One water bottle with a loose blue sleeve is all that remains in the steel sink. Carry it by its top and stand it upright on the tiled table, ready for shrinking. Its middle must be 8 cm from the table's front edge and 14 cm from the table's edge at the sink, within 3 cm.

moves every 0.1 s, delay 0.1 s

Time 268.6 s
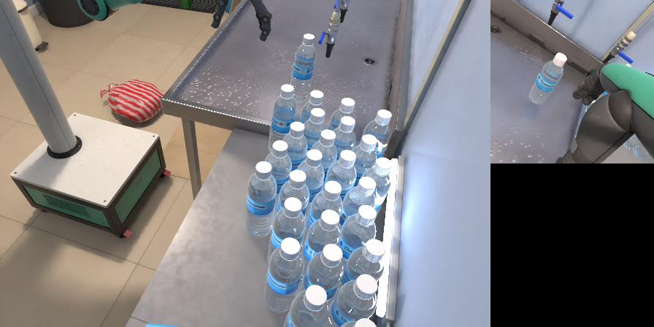C548 R498620485500600500594500467119t521486652i530630654m506630655

hold
R504499500500502500500t500506501i500494501m500494500
R510497501500505500500t500511501i500489501m500488500
R518496502500508500500t500511501i500488500m500488500
R525494502500511500500t500512500i500489500m500488500
R531494502500514500500t500512500i500489500m500488500
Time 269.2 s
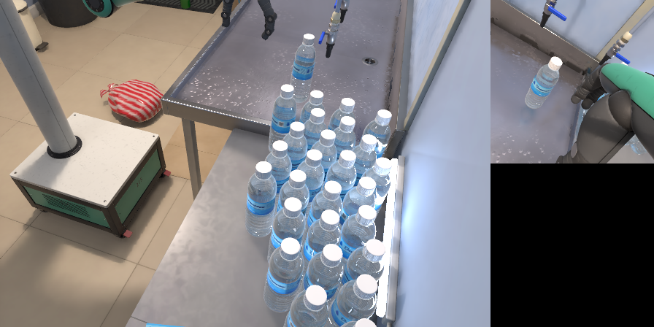C548 R504619485500600500591501458099t521498653i530617655m506618654

R537494502499517500500t500512500i500488500m500488500
R541495503499518499500t500512500i500489500m500488500
R542496503499519499500t500504500i500499500m500499500
R541498503499519499500t501515499i500492499m500496499
R541499503499518499500t500502500i500496500m500496500
